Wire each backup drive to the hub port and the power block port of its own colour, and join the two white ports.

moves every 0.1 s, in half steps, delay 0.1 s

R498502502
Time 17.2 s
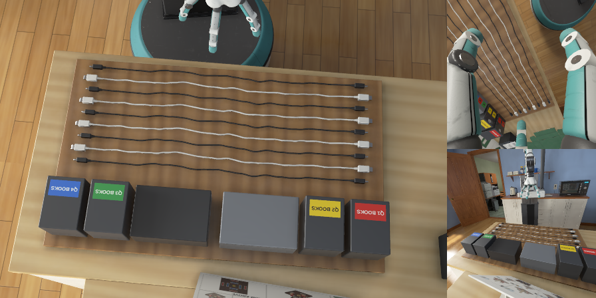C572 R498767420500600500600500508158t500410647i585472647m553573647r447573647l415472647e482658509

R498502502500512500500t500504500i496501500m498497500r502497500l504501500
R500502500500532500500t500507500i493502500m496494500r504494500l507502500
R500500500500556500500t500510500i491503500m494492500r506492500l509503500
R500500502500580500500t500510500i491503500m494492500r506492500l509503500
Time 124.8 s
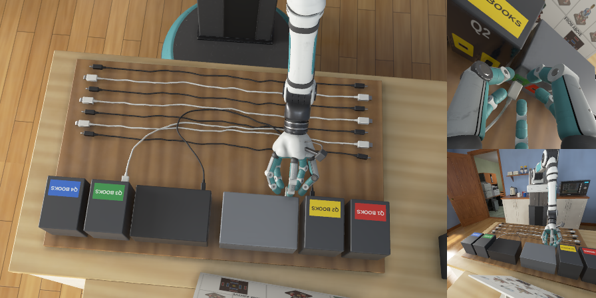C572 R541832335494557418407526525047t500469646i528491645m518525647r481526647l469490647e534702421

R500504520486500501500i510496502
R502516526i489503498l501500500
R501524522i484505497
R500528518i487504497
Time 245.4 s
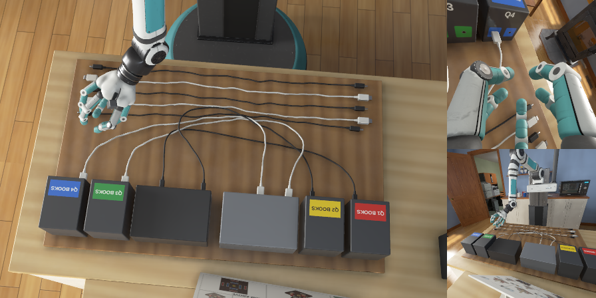C572 R417820377436561453458524587046t500469646i530491647m518525647r482525646l471490646e470686433

R516502529503536495500
R516504529503536495500
R518506527503538495500
R518506525501538496500
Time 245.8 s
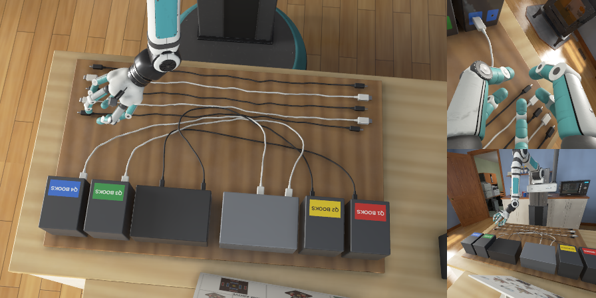C572 R420821384429564472483524596046t500469646i530491647m518525647r482525646l471490646e477684431

R516508525501536496500
R516514525503536495500
R515520521501536496500
R515530513501534494500
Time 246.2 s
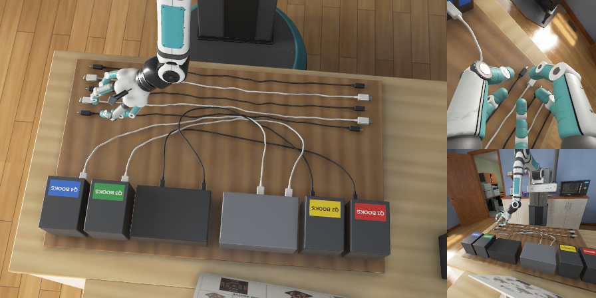C572 R424823389426567492510523597046t500469646i530491647m518525647r482525646l471490646e482686428

R512538508501530494500
R509538504500518498500
R507532503500508500500
R504520501
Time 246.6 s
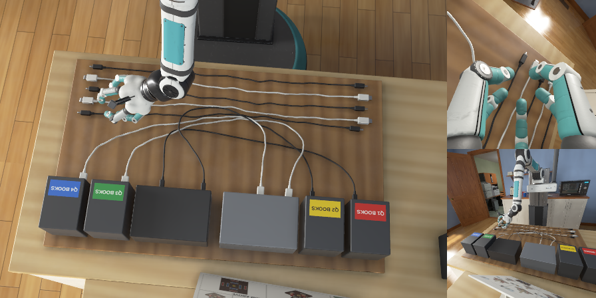C572 R426830391427569505528522593046t500469646i530491647m518525647r482525646l471490646e483693424

hold
hold
hold
R482504504t500503500i496501500m498497500r502497500l503501500
R462508504500498498500t500503499i495501498m497496498r503496498l504501498
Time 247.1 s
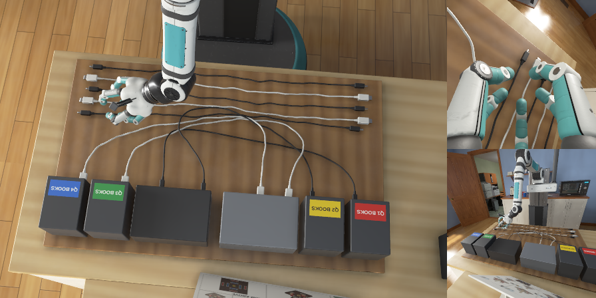C572 R427832391428569506528522593046t500469646i530491647m518525647r482525646l471490646e483695423

R442512506498498498500t500512495i483505492m489486492r510486492l517505492
R432516506498498498500t500501500i498500500m499499500r501499500l501500500
R429520505t500504499i494502498m497495498r503495498l505502498
R435524504500498500500t500511495i485505492m491487492r509487492l514505493
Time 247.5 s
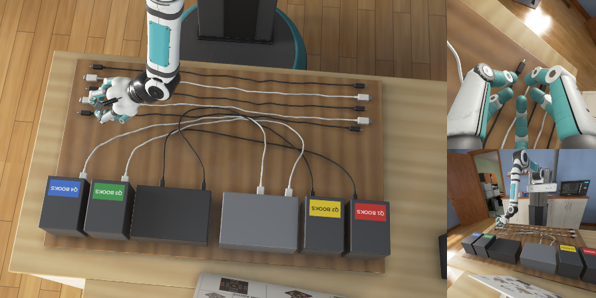C572 R416834391428570505528522593026t500477644i519494643m512516642r488516642l481493642e476697425

R454530504t500498501i502499502m502502502r498502502l497499502
R472534504t500494504i509497505m505508505r495508505l492497505
R486530503t500491505r492511507
R494524501
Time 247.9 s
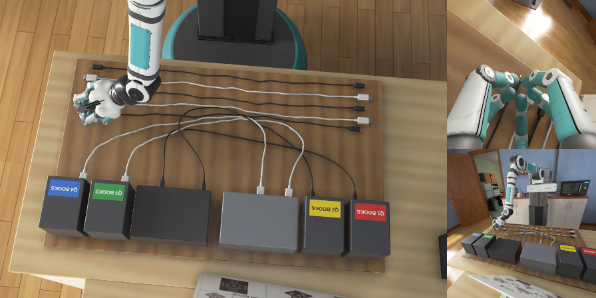C572 R405840392428570504527522594027t500476645i519494644m512516644r488516644l480493644e469704427

R498512500
R500506502i501500500
Rr498502501l497500501
Rr497502501
Rt500502500i498501500m499498500r499500501l499501501
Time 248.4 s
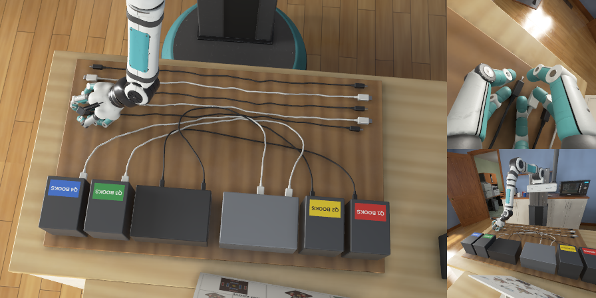C572 R404843392428570504527522594036t500473647i525492647m515522647r486520646l477491646e468707426

R500506502t500506500i495502500m497495500r501497501l503502501
R499508504t500509500i492503500m495493500r503494501l506503501
R499508504t500511500i490503500m494491500r505492501l508504501
R500508502t500506500i494502500m497495500r499500501l499501501
R500508502t500505500i494502500m496495500r497502500l497501500
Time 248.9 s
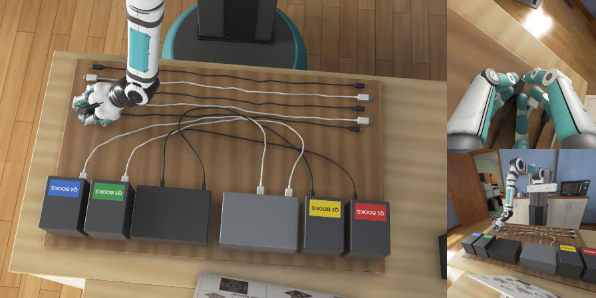C572 R404844392428570504527522594022t500482647i519494647m511516647r490516647l483492647e468708426

Rt500502499i496501498m498497498r500495498l503504498
R500506502t500506496i491503494m494492494r504489495l509506495
Rt500510493i485505490m491487490r508483491l516508491
Rt500512492i484505488m490486488r509482488l518510488
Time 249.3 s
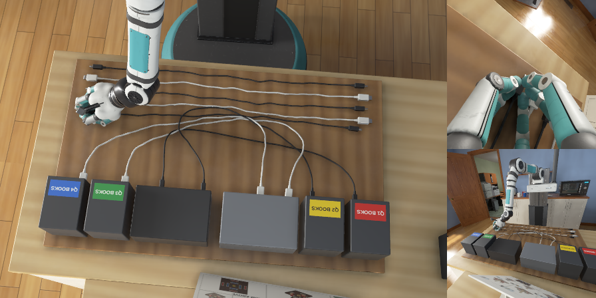C572 R404844392428570504527522594012t500487646i512496645m507510645r493515645l486492645e468708426

Rt500508495i489504493m493491493r506485491l514509491
hold
Ri490504493m494491493r506485491
R500498502r506484490
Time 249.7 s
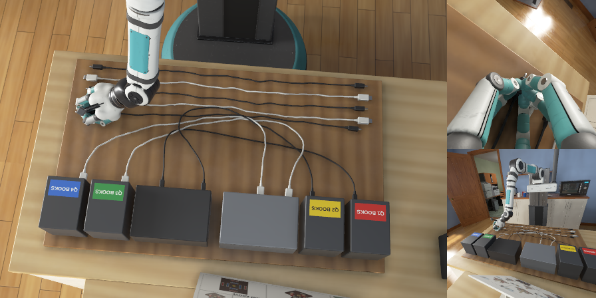C572 R404845392428570504527522594006t500490644i509497643m505507643r495514645l488492645e468709426

R500488502t500508495i489504492l514510490
R500474502498498500500m493490492r507483490l515510490
R504456499498492500500i488504492
R510444500500486500500t500509495r507483489
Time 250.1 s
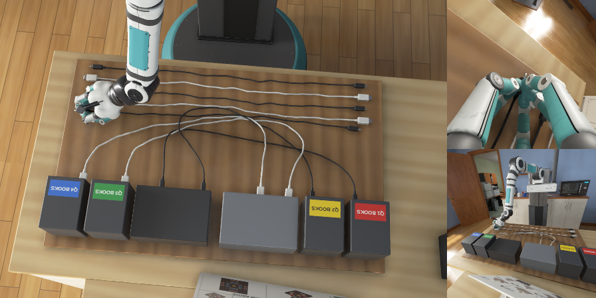C572 R404841392428570503526523594006t500490644i509497643m505507643r495513645l488492644e468706427

R514440499500476500500
R518446500500468500500
R520450500500464500500
R524454497500462500500
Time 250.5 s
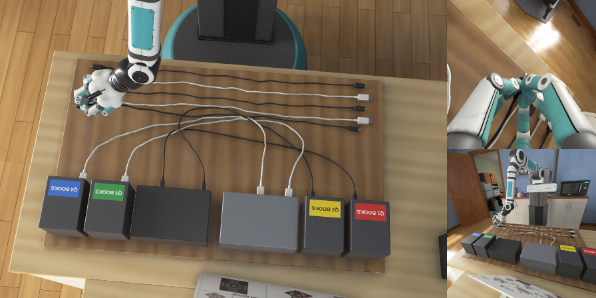C572 R408828391429569489507523597006t500490644i509497643m505507643r496513645l488492645e470692430

R526456498500462500500
R528456498500462500500
R532460495500462500500
R537466492500462500500
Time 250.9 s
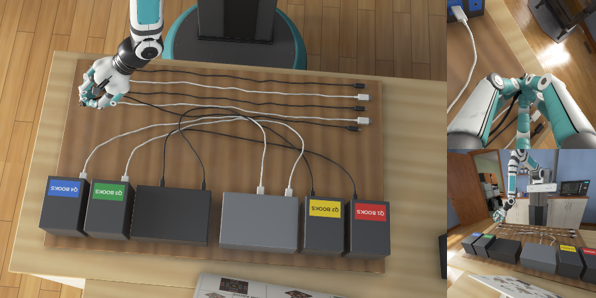C572 R414818390435569469479523595006t500490644i509497643m505507643r496513645l488492645e470680436

R541472491500462500500
R543476491500460498500
R547482490500460498500
R549488490498462500500
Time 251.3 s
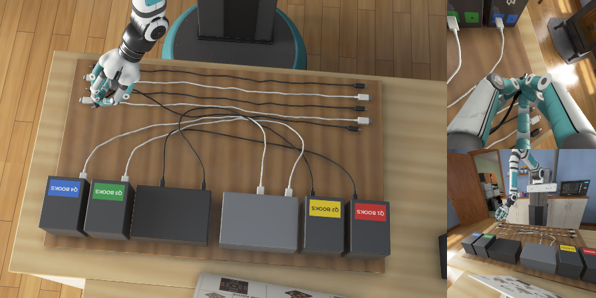C572 R423812387447570452453523585006t500490644i509497643m505507643r496513645l488492645e471672441

R550492487498462500500r506482489
R550494487500462500500
R548496488500462500500
R548500488500460498500l515511489
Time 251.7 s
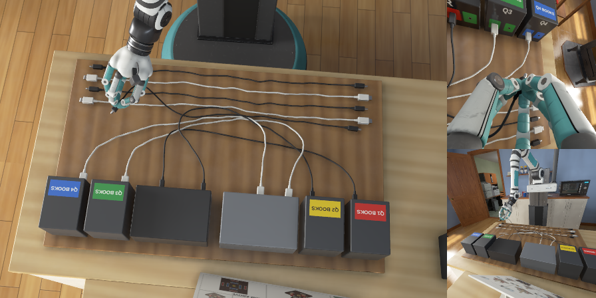C572 R434810384461569439431522569006t500490644i509497643m505507643r496513645l488492645e472669444

R548502488500460498500
R548504486500462498500
R550506483500462498500
R551508481500462500500
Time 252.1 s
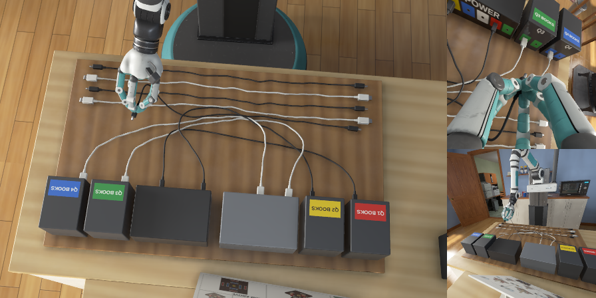C572 R445810380481570431415523547006t500490644i509497643m505507643r496513645l488492645e471669445

R558512473498470500500
R566520465500480500500
R567532451500490498500
R560544438
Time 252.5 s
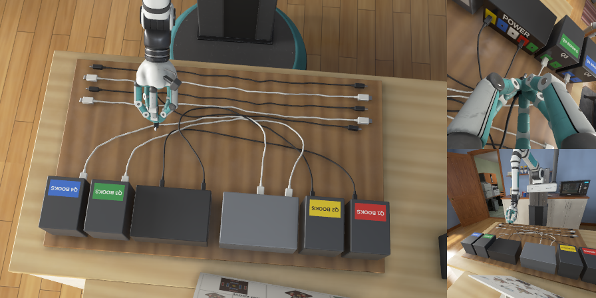C572 R459814374494570429407523530006t500490644i509497643m505507643r496513645l488492645e473671441

R546556429
R531562426
R518560431
R510552441
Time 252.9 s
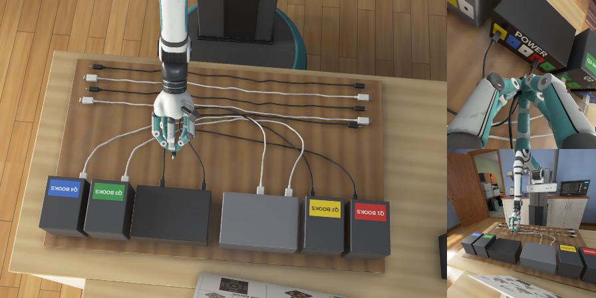C572 R468825358495569428407524529006t500490644i509497643m505507643r496513645l488492645e480683430

R504544452
R500536461
R498526472
R498516482
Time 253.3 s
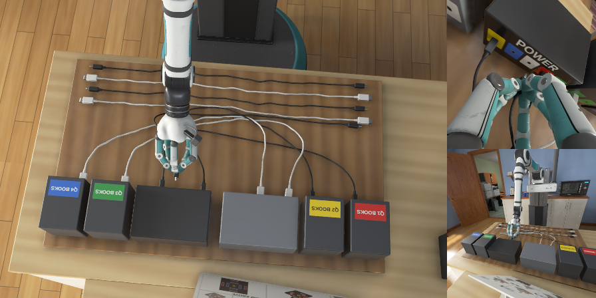C572 R469834348495570428407524529006t500490644i509497643m505507643r496513645l488492645e482694424

R498508492
R500502498
hold
hold
R501502494501502506500
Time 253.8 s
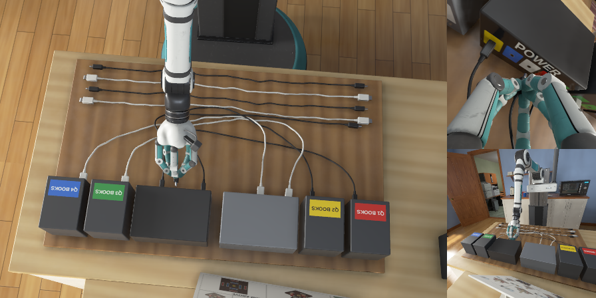C572 R468836346495569428407524529006t500490644i509497643m505507643r496513645l488492645e482697423

R501502487504504509500
R503500487504504507500
R502500489
R498500492
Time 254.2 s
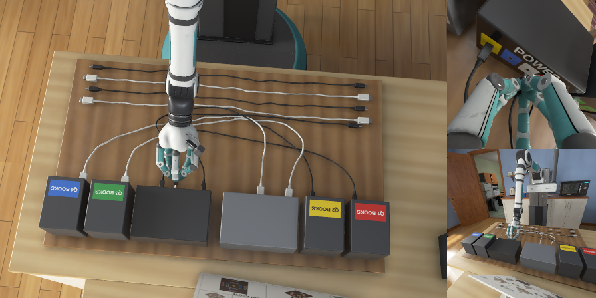C572 R469836343490570430407519532006t500490644i509497643m505507643r496513645l488492645e485697422

R498500492
R498500492
R499502494
R498502492
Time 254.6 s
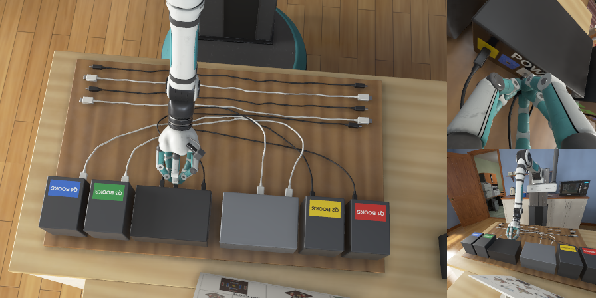C572 R468836342490571430407519532006t500490644i509497643m505507643r495513645l488492645e485698422

R500500490
R500500490
R500500490
hold
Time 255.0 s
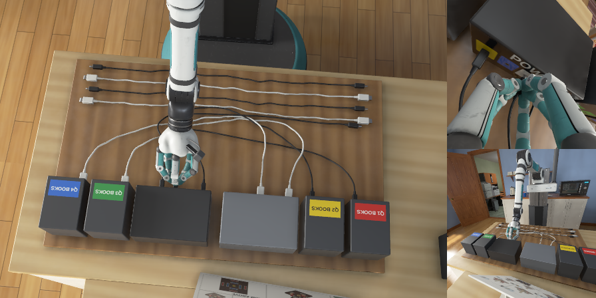C572 R468836341490571430407519532006t500490644i509497643m505507642r495513645l488492645e485698422

hold
R499498494494498499500t500504497i494502496m496495496r503490495l508506495
R500496498488498501500t500499500i499500500m500499500r500499500l501500500
R498496498484498501500i501500500m501500500r500501500l499500500
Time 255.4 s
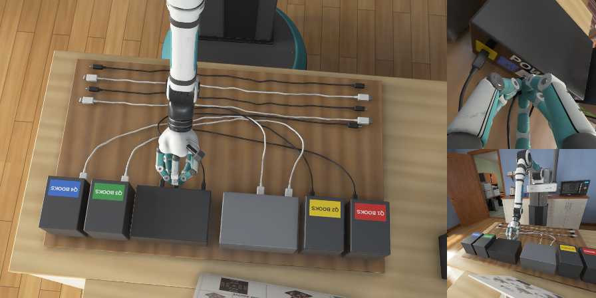C572 R468836341490570429407519531006t500490644i509497643m505507643r495514645l488492645e485698422

R498496498484498499500m501501500
R498496498484498499500t500500499i500500499r500499499l500500499
R500494500485498499500i500500499m500501499r500499499l500500499
R500496502485498499500t500496500i504499500m502503500r497502499l496499500
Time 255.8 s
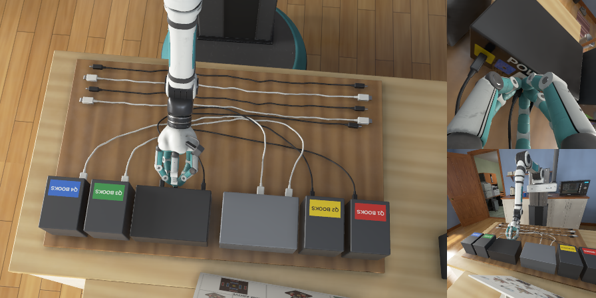C572 R468834340491562422407522528011t500488644i511496643m506509643r494516646l486491645e484700422

R501496504485498499500t500490502i510497502m507509502r492506500l490499501
R501500512485498499500t500489502i511497503m507509503r490507500l491500501
R500502520486498501500t500491502i509497503m506508503r493504501
R502508526490498500500i506498502m504505502r497501501l497501501
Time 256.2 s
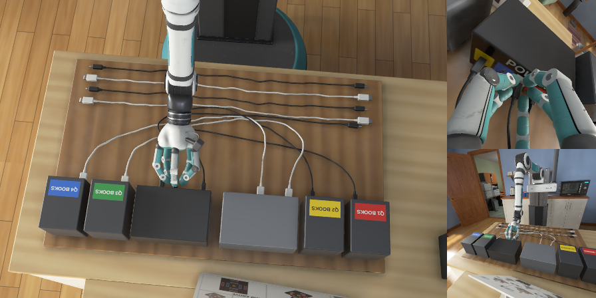C572 R468833340493554416406525524023t500481645i517495644m510514644r489519645l480491646e482703422

R502512526
R502518520t500499500
R501520514t500499500r500499500
R499518506
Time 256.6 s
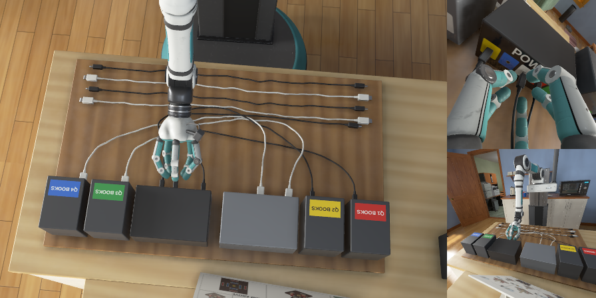C572 R469835345494550413406526522035t500475647i524492647m515520646r485522646l476491647e480706422

R501512504
R500506502
hold
hold
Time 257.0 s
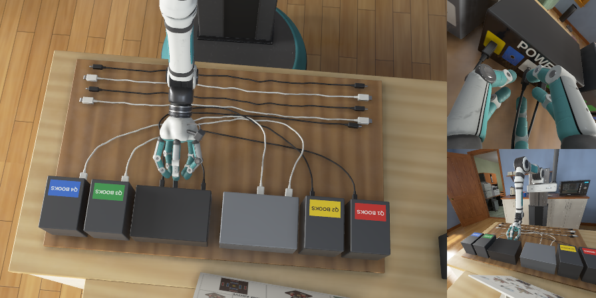C572 R469838346494550413406526522036t500474647i524492647m515521646r485521646l476491647e480708421

hold
Rl500501500
Rt500504500i496501500m498497500r502497500l504502500
R500500500t500505500i495502500m497496500l505502500
Rt500505500r503496500
Rt500501499i498501499m499498499r501499499l502501499
Rt500505497i492502496m496494496r505494496l508503496
